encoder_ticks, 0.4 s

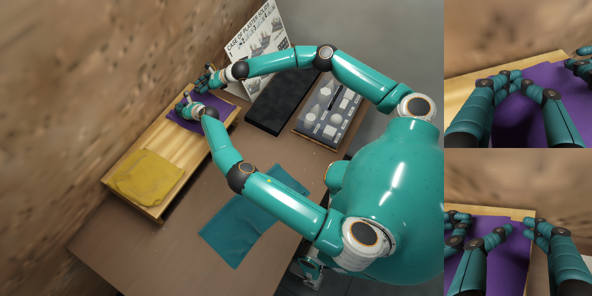R joints 108 39 -100 54 -102 26 -44, 809 -106 162, 76 24 -61, 24 -97 -8, 16, tips 0 -17 145, 12 16 147, -12 16 147. L joints 106 26 -94 46 -120 29 -40, 810 7 152, 80 -23 -55, -33 -94 -7, 0, tips 0 0 142, 12 -2 145, -12 -2 145. Torso joints 445. Base. Camera 212 546 1121, 31 -41 -86, -83 -55 -4
3275,2496,911,2667,888,2338,1543,16,0,-17,145,12,16,147,-12,16,147,3253,2341,976,2570,688,2376,1590,0,0,0,142,12,-2,145,-12,-2,145,445,0,0,2048

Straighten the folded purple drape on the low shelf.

3265,2484,914,2645,894,2331,1530,16,0,-17,145,12,16,147,-12,16,147,3252,2339,976,2569,691,2377,1588,0,0,-17,131,12,13,137,-12,13,136,445,0,0,2048
